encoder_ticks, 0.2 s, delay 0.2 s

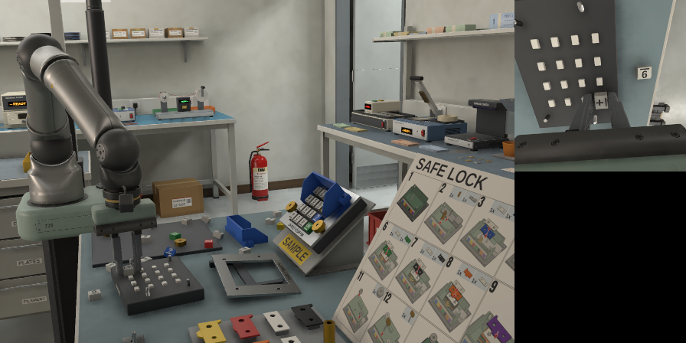R joints -1 47 21 80 -19 56 21, 633 156 41, 1 0 -100, 11 -99 0, 23. Torso joints 500. Base. Camera 1634 119 428, -94 28 -21, 29 96 -3
2031,2580,2292,2963,1830,2683,2288,23,500,0,0,2048

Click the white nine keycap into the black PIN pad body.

2039,2569,2295,2952,1835,2704,2276,30,500,0,0,2048
